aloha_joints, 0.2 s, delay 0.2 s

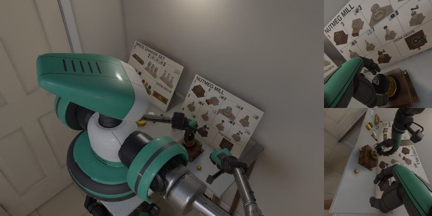R joints -15 88 -13 129 84 -26 -43, 355 -226 1035, 30 -2 -95, 32 94 8, 33, tips 15 23 124, 24 70 125, 6 71 125, -10 40 66, -22 39 59. L joints 34 18 -63 107 2 -96 74, 423 -2 998, 0 -1 -100, -98 -22 0, 60, tips 15 -9 124, 23 -84 125, 6 -84 125, -10 -40 66, -21 -39 59. Torso joints 437. Base. Camera -302 -527 2051, 51 51 -70, 70 -71 -1
[0.588, 0.307, -1.093, 1.861, 0.038, -1.677, 1.290, 0.63, 0.015, -0.009, 0.124, 0.023, -0.084, 0.125, 0.006, -0.084, 0.125, -0.010, -0.040, 0.066, -0.021, -0.039, 0.059, -0.265, 1.539, -0.226, 2.260, 1.459, -0.454, -0.753, 0.34, 0.015, 0.023, 0.124, 0.024, 0.070, 0.125, 0.006, 0.071, 0.125, -0.010, 0.040, 0.066, -0.022, 0.039, 0.059, 0.437, 0.000, 0.000, 0.000]

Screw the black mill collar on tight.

[0.578, 0.078, -1.040, 1.650, -0.132, -2.000, 1.649, 0.32, 0.016, -0.013, 0.125, 0.023, -0.075, 0.125, 0.006, -0.075, 0.125, -0.010, -0.040, 0.066, -0.021, -0.039, 0.059, -0.262, 1.532, -0.225, 2.261, 1.451, -0.462, -0.747, 0.34, 0.015, 0.023, 0.124, 0.024, 0.070, 0.125, 0.006, 0.071, 0.125, -0.010, 0.040, 0.066, -0.021, 0.040, 0.059, 0.436, 0.000, 0.000, 0.000]
